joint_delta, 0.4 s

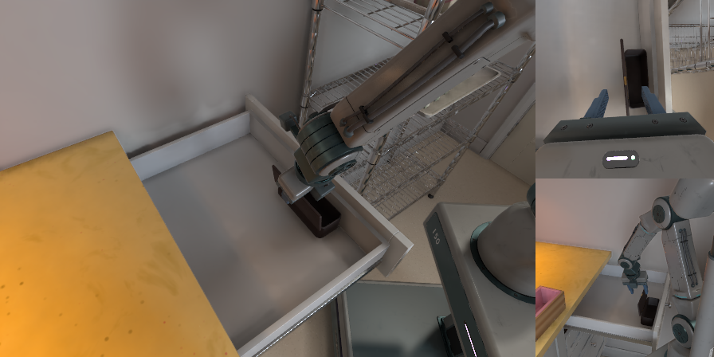R joints 3 19 -1 127 -40 35 -100, 463 -115 153, 7 -38 -92, -79 -59 19, 60. Torso joints 488. Camera 521 281 651, 2 -64 -77, -100 -5 2

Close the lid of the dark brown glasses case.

R503516493499488484506470
